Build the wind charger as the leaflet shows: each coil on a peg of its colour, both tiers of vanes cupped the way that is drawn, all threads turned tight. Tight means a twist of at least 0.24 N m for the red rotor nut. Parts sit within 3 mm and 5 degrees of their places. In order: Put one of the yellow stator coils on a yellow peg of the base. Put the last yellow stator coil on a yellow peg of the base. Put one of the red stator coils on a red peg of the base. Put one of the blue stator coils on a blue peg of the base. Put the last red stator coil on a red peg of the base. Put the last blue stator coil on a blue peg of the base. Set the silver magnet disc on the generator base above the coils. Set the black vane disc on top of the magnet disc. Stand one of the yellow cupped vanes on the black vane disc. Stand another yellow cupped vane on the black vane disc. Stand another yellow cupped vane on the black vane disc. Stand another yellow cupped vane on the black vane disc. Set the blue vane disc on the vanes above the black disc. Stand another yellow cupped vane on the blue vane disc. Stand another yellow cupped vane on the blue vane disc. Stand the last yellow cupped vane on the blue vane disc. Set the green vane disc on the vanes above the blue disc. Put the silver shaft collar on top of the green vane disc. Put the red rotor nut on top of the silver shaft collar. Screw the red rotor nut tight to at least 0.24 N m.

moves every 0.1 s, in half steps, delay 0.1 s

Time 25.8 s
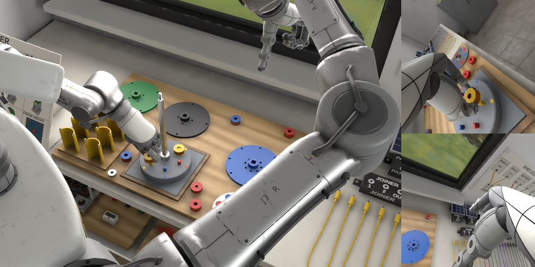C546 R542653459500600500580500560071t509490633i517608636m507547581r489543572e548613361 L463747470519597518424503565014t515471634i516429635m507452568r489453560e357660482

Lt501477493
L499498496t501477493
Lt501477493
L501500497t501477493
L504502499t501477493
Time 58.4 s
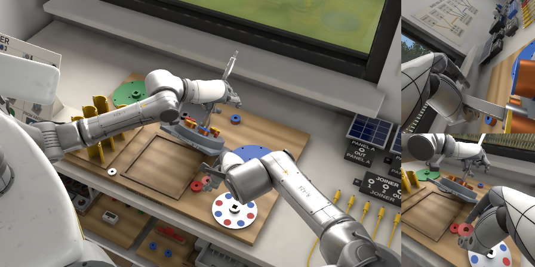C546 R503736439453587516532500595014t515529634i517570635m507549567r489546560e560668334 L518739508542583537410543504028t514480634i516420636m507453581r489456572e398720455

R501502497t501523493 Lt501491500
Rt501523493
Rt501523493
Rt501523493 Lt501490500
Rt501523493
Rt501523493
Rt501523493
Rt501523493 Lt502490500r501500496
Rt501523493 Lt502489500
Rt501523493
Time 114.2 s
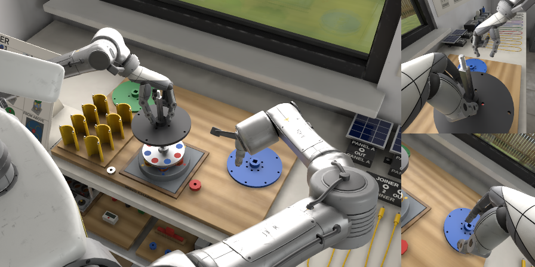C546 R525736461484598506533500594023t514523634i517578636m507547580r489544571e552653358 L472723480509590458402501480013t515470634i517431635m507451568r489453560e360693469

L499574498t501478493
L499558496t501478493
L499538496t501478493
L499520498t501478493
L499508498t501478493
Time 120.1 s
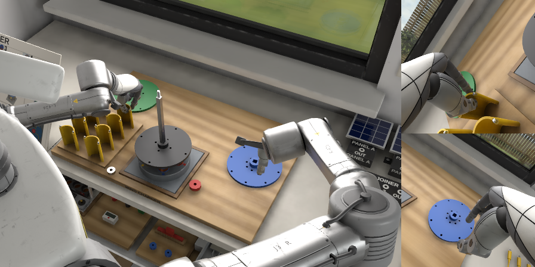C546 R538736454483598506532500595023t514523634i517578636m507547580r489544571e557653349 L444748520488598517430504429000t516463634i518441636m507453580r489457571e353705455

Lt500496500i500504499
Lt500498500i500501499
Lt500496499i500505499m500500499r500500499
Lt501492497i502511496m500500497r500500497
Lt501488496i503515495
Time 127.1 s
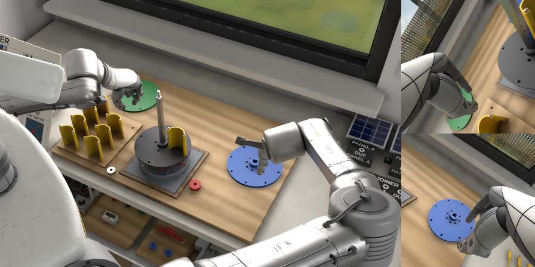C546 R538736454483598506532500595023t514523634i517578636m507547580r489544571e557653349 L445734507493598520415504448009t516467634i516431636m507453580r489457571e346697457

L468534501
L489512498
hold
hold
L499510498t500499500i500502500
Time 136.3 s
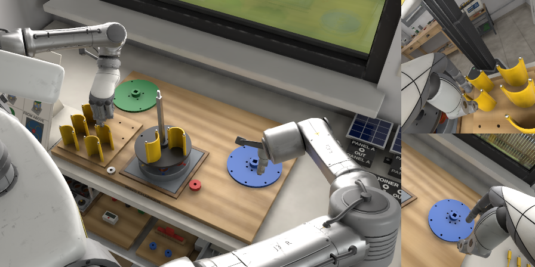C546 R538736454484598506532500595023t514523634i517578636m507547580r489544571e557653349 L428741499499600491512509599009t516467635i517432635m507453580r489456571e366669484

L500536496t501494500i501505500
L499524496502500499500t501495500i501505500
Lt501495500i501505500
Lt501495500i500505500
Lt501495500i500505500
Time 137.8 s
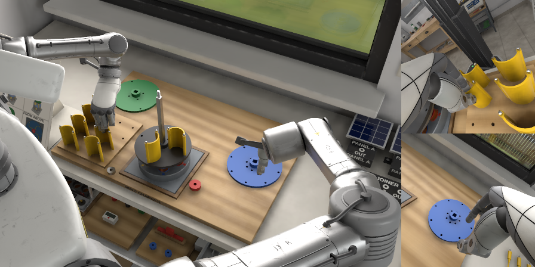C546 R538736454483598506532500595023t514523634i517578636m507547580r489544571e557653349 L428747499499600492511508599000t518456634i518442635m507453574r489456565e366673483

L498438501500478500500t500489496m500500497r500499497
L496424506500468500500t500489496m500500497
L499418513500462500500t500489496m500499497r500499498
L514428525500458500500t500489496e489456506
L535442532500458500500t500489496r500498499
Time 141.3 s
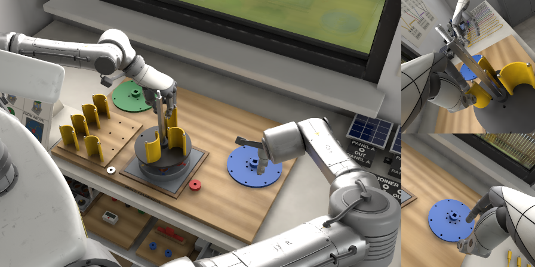C546 R538736454484598506532500595023t514523634i517578636m507547580r489544571e557653349 L473728491511599498404511525000t518456634i518442635m507452568r489453560e360665482

Lt499489496
Lt499489496
Lt499489496
Lt499489496
L499498496502502499500t499489496
Lt499489496
L499500496t499489496
L499502498t499489496
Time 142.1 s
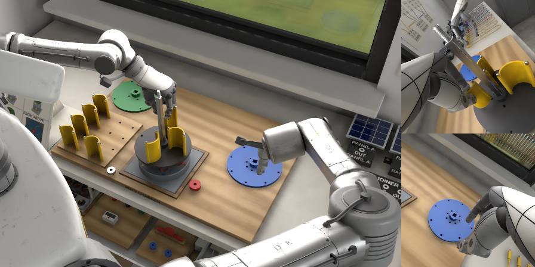C546 R538736454483598506532500595023t514523634i517578636m507547580r489544571e557653349 L473728491511599499404511527000t518456634i518442635m507452568r489453560e360665482

L499504498t499489496
L499506498t499489496
L499508496t499489496
L499506496t498489496
Lt498489496
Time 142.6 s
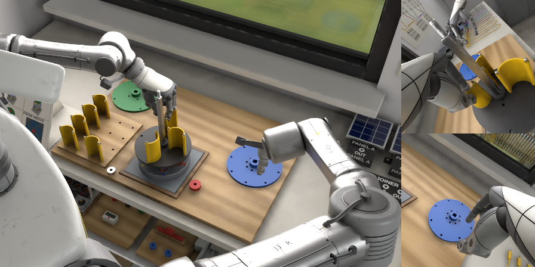C546 R538736454483598506532500595023t514523634i517578636m507547580r489544571e557653349 L473730491511599499404511527000t518456634i518442635m507452568r489453560e360666482

Lt498489496
Lt498489496
Lt498489496i502513494
Lt499495498i501507497
Lt500499500i500499500
L501496497t500501500
Li500499500
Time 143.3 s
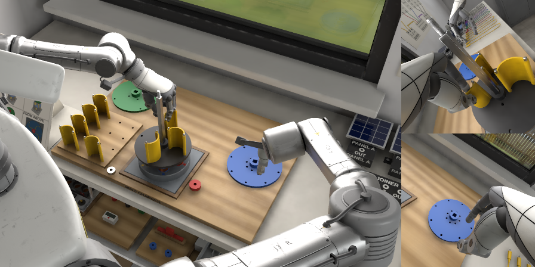C546 R538736454483598506532500595023t514523634i517578636m507547580r489544571e557653349 L473730491511599499404511527000t517457634i518441635m507452568r489453560e360666482

L499496496t500501500
Lt500501500i500499500
Lt499505500i499495500m500500501
L499496498t499509500i499491500m500501505r500502505
L501486497i499492500m500501504
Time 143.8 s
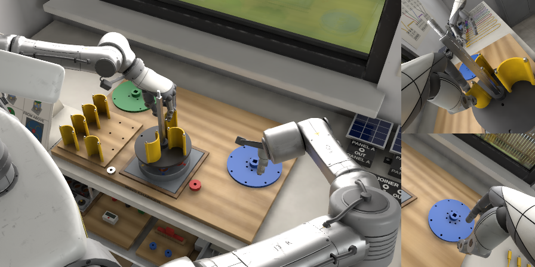C546 R538736454483598506532500595023t514523634i517578636m507547580r489544571e557653349 L473730491511599499404511527000t517459634i517439635m507452568r489453560e360666482

L501466497m500501508r500501506
L497454499502498499500r500501506
L494454500502494499500t500501500m500500506r500501505
L486466509502484499500m500500502r500502504
L474478522503472501500m500500502r500501502
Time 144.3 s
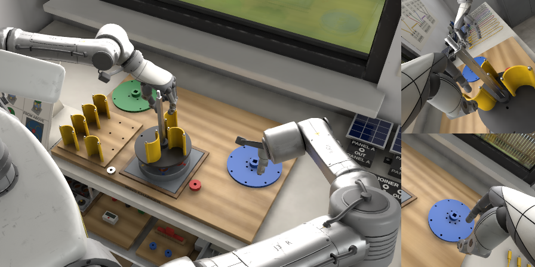C546 R538736454483598506532500595023t514523634i517578636m507547580r489544571e557653349 L473723491512599500404511525009t516467634i517431635m507453577r489456569e358661483

L462490536504464500500m500500502
L454498543507462502500
L447504548507462502500
L442510550505462502500
L436518552505460502500
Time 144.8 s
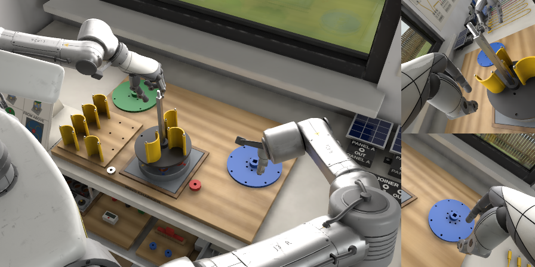C546 R538736454483598506532500595023t514523634i517578636m507547580r489544571e557653349 L463720501510599507401510497009t516467634i517431635m507453580r489457571e349657479

L429524555506460504500
L420532554506460504500
L414538549506460504500
L415542534506462504500
L420540515505462507500
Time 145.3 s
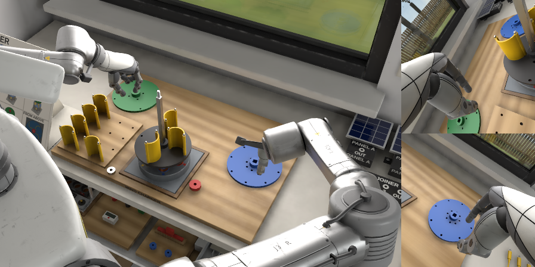C546 R538736454483598506532500595023t514523634i517578636m507547580r489544571e557653349 L445727515504599513407508463009t516467634i517431635m507453580r489457571e338662470

L431536487505460507500
L444530459505460507500
L458522434505460507500
L470512420503460507500
L480508407503460507500
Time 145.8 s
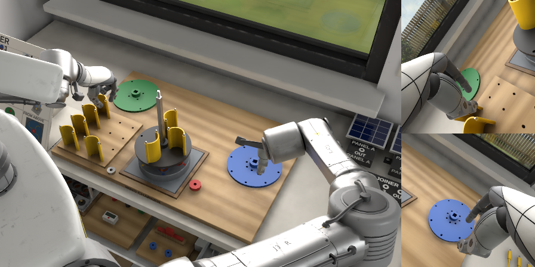C546 R538736454483598506532500595023t514523634i517578636m507547580r489544571e557653349 L428736511494599516425506434009t516467634i517431635m507453580r489457571e330678455

L488508400502462506500
L495512408500466506500
L499518428500470506500
L501516452500480504500
L502508476
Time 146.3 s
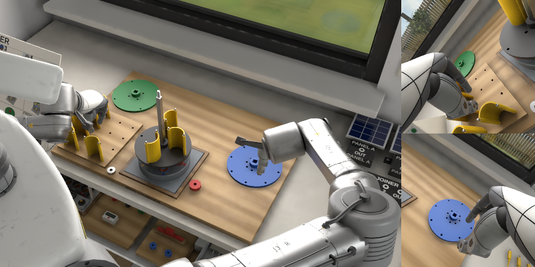C546 R538736454483598506532500595023t514523634i517578636m507547580r489544571e557653349 L424738490485598514449505414009t516467634i517431635m507453580r489457571e332696442

L501502491499498503500
hold
hold
hold
L499510496500502500500t501497500i500503500
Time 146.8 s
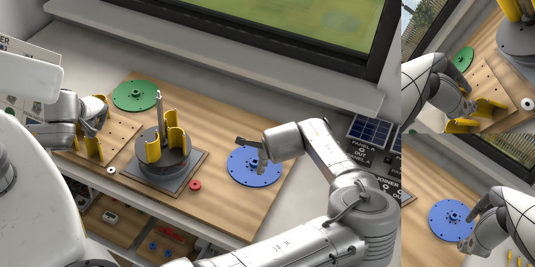C546 R538736454484598506532500595023t514523634i517578636m507547580r489544571e557653349 L424740487483598513453504412009t516467634i517431635m507453580r489457571e334699441

L497524497500504500500t501495500i500505500
L497536497500504500500
L499536496t501496500i501505500
L500524496t501496500i501505500
Lt501496500i501505500
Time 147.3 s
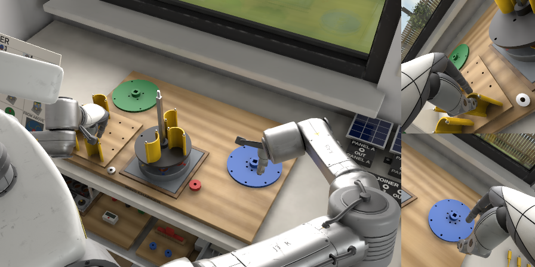C546 R538736454484598506532500595023t514523634i517578636m507547580r489544571e557653349 L424747487483598513451503413001t516462634i517437636m507453580r489457571e333701439

Lt500496500i500505500
Lt500496500i500505500
Lt500496500i500505500
Lt500497499i501504499
Lt501493497i502508496m500500498r500500498
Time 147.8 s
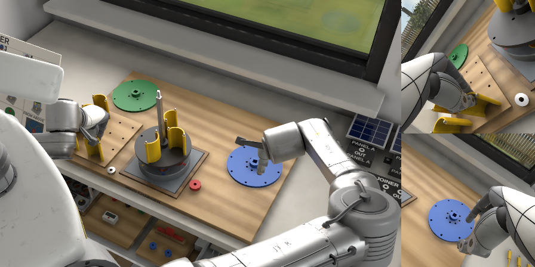C546 R538736454484598506532500595023t514523634i517578636m507547580r489544571e557653349 L424748487484598513451504413000t517458635i517442636m507453580r489457571e333701438

Lt501488495i502511495m500500496r500500497
Lt502486495r500500497
Lt501486495i501512495m500500497r500500497
R499500498t500499500i500502500 L499496498t501487496i502513496m500500497r500500497
R498510511504506505500 L499488498t501488496m500500497r500500497e500490513
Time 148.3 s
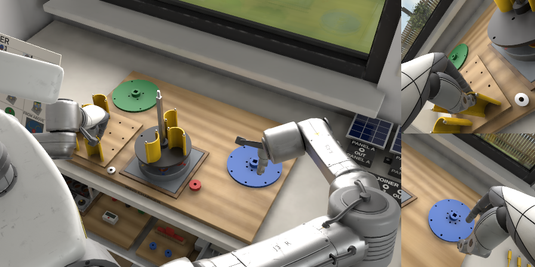C546 R538736454484598506532500595023t514523634i517578636m507547580r489544571e557653349 L424748487484598513451504413000t517457634i518443635m507453576r489457567e333701438

R499526530506514511500 L502478499500502500500t501488496i502513495m500500497r500500497e500486517
R498540552506520517500t500499500 L510472505500508500500t501487496m500500497r500499497
R497548565510522520500 L522472513500518500500t501487496m500500497r500499497
R498554569512524521500 L536470521500528500500t501487495m500500497
R501556564513524518500 L544468526500536500500t501488495m500500497r500499498
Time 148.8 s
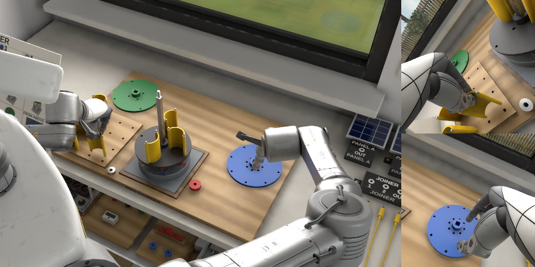C546 R537745466473595513545500589025t514522634i517580636m507547580r489544571e551663355 L427743489485598515444504417000t517457634i518443636m507453571r489456562e333697442

R501552549512522515500 L547468529500540500500t501488495m500499497
R501542532511518511500 L545468528499540498500t501488496r500499499
R501524515507510506500 L545468528499540498500t501488496m500499499r500498499
L541470525499540498500t501488496
L541472525500542500500t501487496
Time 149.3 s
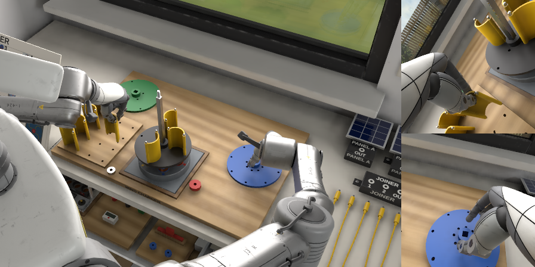C546 R538755476465591524557500582025t514522634i517580636m507547580r489544571e539678362 L439735497490598519419503441000t517457634i518443635m507452568r489454560e336685456

L539474524499542498500t501487496
L534476523499542498500t501487496
L531478520499540498500t501488496
L528480517499540498500t501488496
L523482515499542498500t501488495
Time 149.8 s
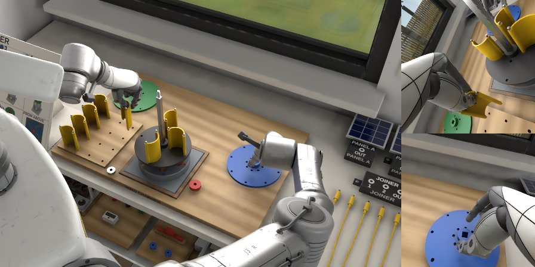C546 R538755477465591524557500582025t514522634i517580636m507547580r489544571e539678362 L449730504497598520403503474000t517457634i518443636m507452568r489453560e340669469

L518484513499542498500t501488495
L514486510500540500500t501488496
L508488505500540500500t501488496
L503490501499540498500t501488496
L497492499499540498500t501488496
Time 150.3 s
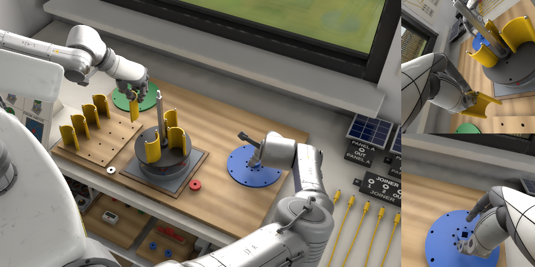C546 R538755477465591524557500582025t514522634i517580636m507547580r489544571e539678362 L453727507505598520401503511000t517457634i518443636m507452568r489453560e346650478

L496494495500540500500t501488496
L495494491500540500500t501488496
L492496486498542501500t501488496
L492496484498542501500t501488496
L493496481498542501500t501488496
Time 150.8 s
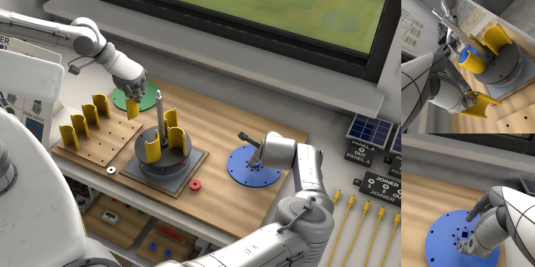C546 R538755477465591524557500582025t514522634i517580636m507547580r489544571e539678362 L453726506513598517411504545000t517457634i518443636m507452568r489453560e351641481

L494494479500542500500t501488496
L493494477500542500500t501488496
L495494476499540503500t501488496
L498492477499540503500t501488496
L500492477501542502500t501488496
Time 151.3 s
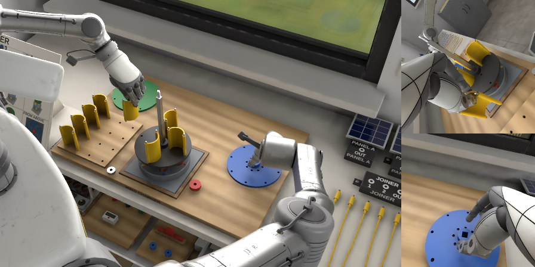C546 R538755477465591524557500582025t514522634i517580636m507547580r489544571e539678362 L452725501518598511432504573000t517457634i518443636m507452568r489453560e353647482

L500490477500542500500t501488496
L502488476498540501500t501488496
L504486477498540501500t501488496
L506488476501540502500t501488496
L506488476501540502500t501488496
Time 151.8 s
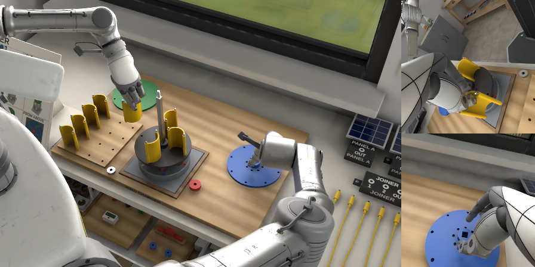C546 R538755477465591524557500582025t514522634i517580636m507547580r489544571e539678362 L452723495521598503463504593000t517457634i518443636m507452568r489453560e358653484

L508488476500540500500t501488496
L510488475500540500500t501488496
L510490475501540502500t501488496
L511490477501540502500t501488496e546516515
L511492477500540500500t501488496
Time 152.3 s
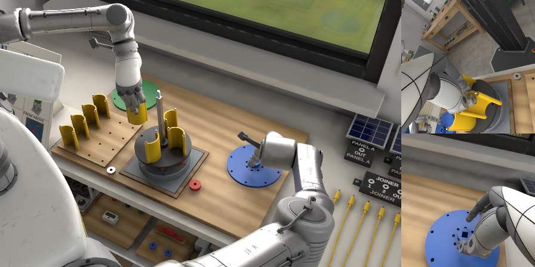C546 R538755477465591524557500582025t514522634i517580636m507547580r489544571e539678362 L455721490520598497498504600000t517457634i518443636m507452568r489453560e367658487

L513494478500540500500t501488496
L513498478501540502500t501488496
L511502479501540502500t500488496
L509508479500540500500t500488496
L509516479500540500500t500488496
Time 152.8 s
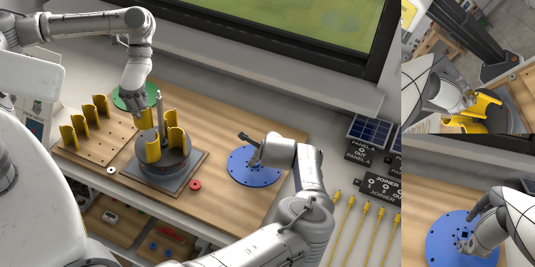C546 R538755477465591524557500582025t514522634i517580636m507547580r489544571e540678362 L458721484518598490534504594000t517457634i518443636m507452568r489453560e377662490

L507526485500532500500t500488496
L505534490501522502500t500488496e535518502
L502524495501512502500t500488496e522504502
Lt500488496
Lt500488496
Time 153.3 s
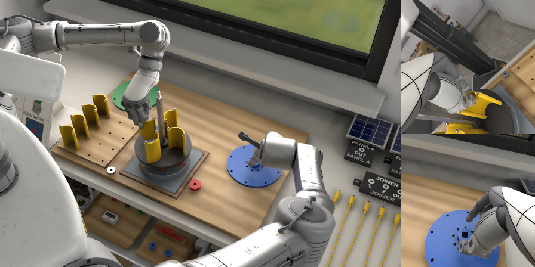C546 R538755477465591524557500582025t514522634i517580636m507547580r489544571e539678362 L459727482514598486553505585000t517457634i518443636m507452568r489453560e385667490

Lt500488496
Lt500488496
Lt500488496
R499496496 Lt500488496
Lt500488496
Lt500488496
Lt500488495
Lt500488495
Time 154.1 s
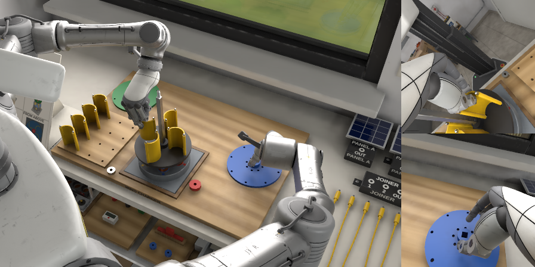C546 R538755477465591524557500582025t514522634i517580636m507547580r489544571e539678362 L459727482514598486553504585000t517457634i518443636m507452568r489453560e385667490

Lt500488496
L499498496500502500500t500488496
L499498496500504500500t500488496e508494504
L499498496500506500500t500487496e513488506
L500498496500506500500t500487496e517488506
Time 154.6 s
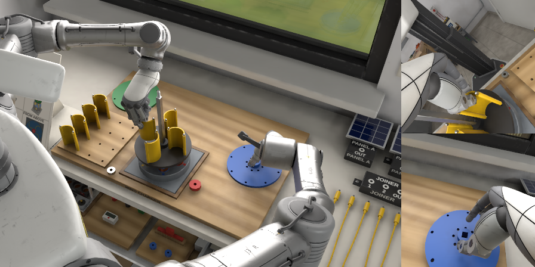C546 R538755477465591524557500582025t514522634i517580636m507547580r489544571e539678362 L459727482514598486555504584000t517457634i518443635m507452568r489453560e386666491

L499498496498506501500t500487496e514494503
L499498496498506501500t500488495e516500503
L499498496498506501500t500488495
L500498496500508500500t500488495
L500498496500506500500t500488496
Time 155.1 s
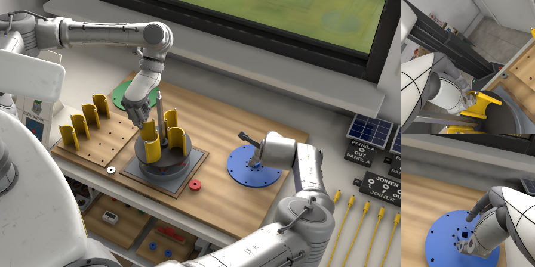C546 R538755477465591524557500582025t514522634i517580636m507547580r489544571e539678362 L459727482513598483559506580000t517457634i518443635m507452568r489453560e388664491

Lt500488496
Lt500488496
Lt500487496
Lt500487496
Lt500488496
L499500498t500488496e510494503
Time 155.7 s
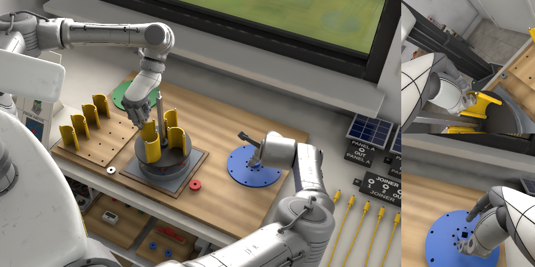C546 R538755477465591524557500582025t514522634i517580636m507547580r489544571e540678362 L459728482512598483561506579000t517457634i518443635m507452568r489453560e388664491

Lt500488495e508490504
L499500498500500500500t500488495e510488505
L499502496t500488496e510494503
L499504496t500488496e509500501
L499506498500500500500t500488496
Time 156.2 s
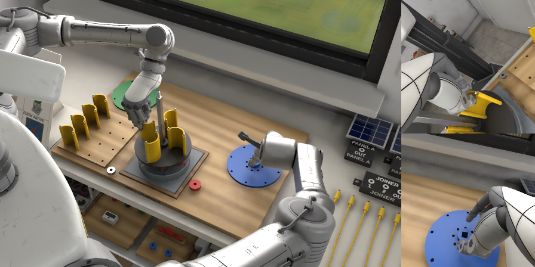C546 R538755477465591524557500582025t514522634i517580636m507547580r489544571e540678362 L459728482512598483561506579000t517457634i518443635m507452568r489453560e389662492

L499508498t500487496
L499506496t500487496
L499502496t500488496
Lt500488496
Lt500488496
Lt500488496
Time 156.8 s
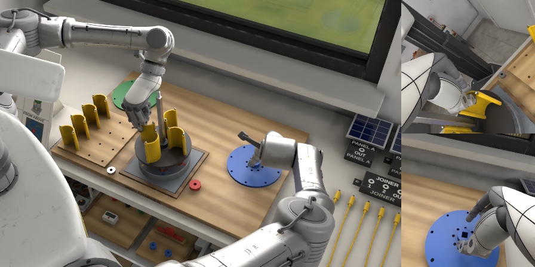C546 R538755477465591524557500582025t514522634i517580636m507547580r489544571e539678362 L459730482512598483561507579000t517457634i518443636m507452568r489453560e389662492

R499502496t501503500i500496500 Lt500488496
R499514496t501504501i500494500 Lt500488496
R499522496 Lt500488496
R499524496t501504500i500494500 Lt500488496
R499516496t501505500i500494500 Lt500488496
Rt501506500i500494500 Lt500488496
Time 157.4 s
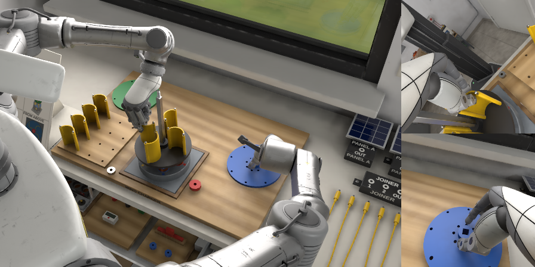C546 R538759477465591524557500582018t514526635i517574636m507547580r489544571e537682363 L459730482512598483561507579000t517457634i518443636m507452568r489453560e389662492

Rt500500499i500494500 Lt500488496
Rt500505498i500494498 Lt500488496
Rt501514496i502486495m500500497r500500497 Lt500488496
Rt502523494i503479492 Lt500488496
Rt502524493i503478492m500500496r500500497 Lt500488496
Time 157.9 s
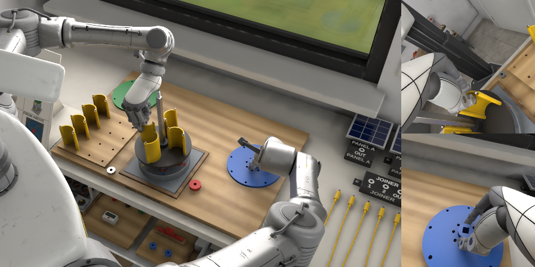C546 R538761477465591524557500582014t515528634i517569635m507547580r489544571e536683363 L459730482512598483561507579000t517457634i518443636m507452568r489453560e389662492

R498496494t502523493m500500497r500500497 Lt500488496
Rt502523493m500500497r500500497 Lt500488496
Rt502523493m500500497r500500497 Lt500488496
Rt502522493m500500497r500501497 Lt500488496
Rt502522493m500500497r500501497 Lt500494498i501507498
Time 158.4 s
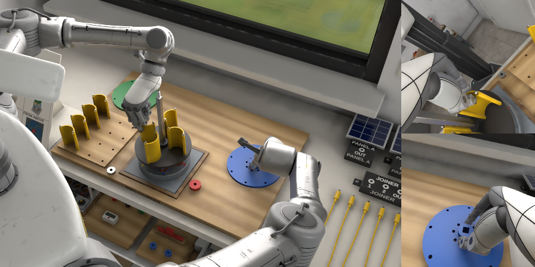C546 R538761477465591524557500582013t515529634i516569635m507547574r489544566e536683363 L459730482512598483561507579000t517457634i518443636m507452568r489453560e389662492

Rt502522493m500500497r500501497 Lt500499500i500501500
Rt502522493m500500497r500501497 L500498496t500501500i500499500
Rt501522493i504478492m500500497 Lt500501500
Rt501522493m500501498r500501498 L501498497t500501500i500499500
Rt501522493m500501498r500501499 L499498498t500501500i500499500
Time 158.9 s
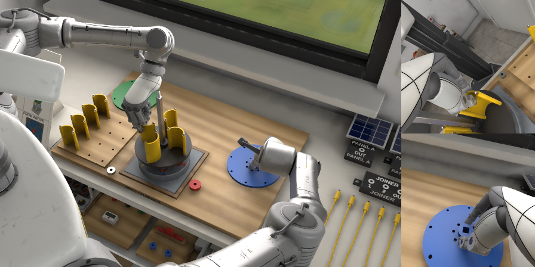C546 R538761477465591524557500582013t515529634i516569635m507547570r489545561e536683363 L459730481512598483561507579000t517458634i518441636m507452568r489453560e389662492

Rt501522493 Lt499505499i499495499m500500501
Rt501522493m500501499 L499496496t499509499i499492499m500499504r500502505
Rt501522493 L499484496t499507500i499493500m500501505
Rt501522493 L499466498t499503500m500501508r500501506
R499490496t501522493 L499454498500498500500m500501505r500501506
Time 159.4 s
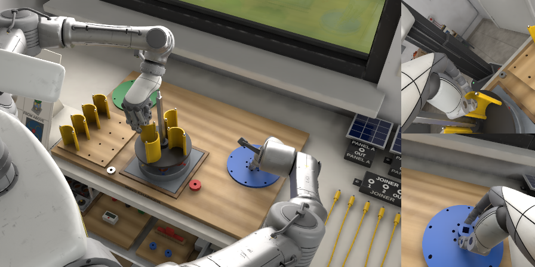C546 R538761477465591524557500582013t515529634i517569635m507549567r489546560e536683363 L459729481512598482561507579007t516466634i517435635m507451571r489455564e389662492

R497478497t501522493 L499456496501492502500t500499500m499499504r500501505
R495456498t501522493 L495466493503484503500m499500502r500502504
R490428497t501522493 L488476490504472505500m500500502r500501502
R483402500500502500500t501522493 L482482487504464505500m500500502
R471388502t501522493 L476486488504462505500m500500502
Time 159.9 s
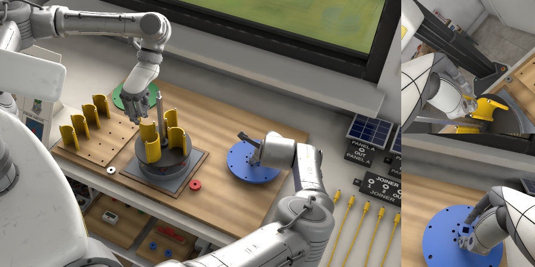C546 R537753477465591525557500582013t515529634i517569635m507549567r489546560e540676362 L458720481512598486552506585007t516466634i517433636m507452578r489457571e385656493

R460382507t501522493 L472490489502462506500
R450384508t501522493 L471494492502462506500m500501501
R443388507498502501500t501522493 L473496495502462506500
R439392504t501522493 L471498498502462506500
R437392498500502500500t501522493 L471500502502462506500e464466490
